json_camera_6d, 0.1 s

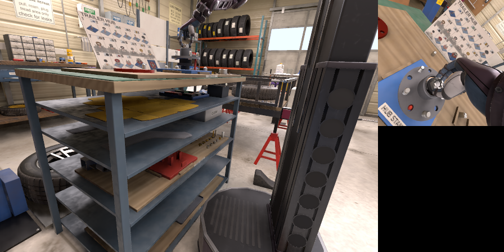R -14 -390 850, -5 95 30, -94 -14 31, 23, tips 11 20 105, 20 56 105, 5 56 105, -8 36 48, -19 35 44. Base. Camera 891, 5 -95 -30
{"arm": {"position": [-0.014, -0.390, 0.850], "rotation": [-0.336, 0.268, -0.903, -0.941, -0.144, 0.307], "gripper": 0.023, "thumb": [0.011, 0.020, 0.105], "index": [0.020, 0.056, 0.105], "middle": [0.005, 0.056, 0.105], "ring": [-0.008, 0.036, 0.048], "little": [-0.019, 0.035, 0.044]}, "base": [0.000, 0.000, 0.000]}

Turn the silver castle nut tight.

{"arm": {"position": [-0.015, -0.390, 0.849], "rotation": [-0.529, 0.234, -0.816, -0.848, -0.200, 0.491], "gripper": 0.031, "thumb": [0.012, 0.016, 0.105], "index": [0.020, 0.062, 0.105], "middle": [0.005, 0.061, 0.105], "ring": [-0.008, 0.036, 0.048], "little": [-0.019, 0.034, 0.045]}, "base": [0.000, 0.000, 0.000]}
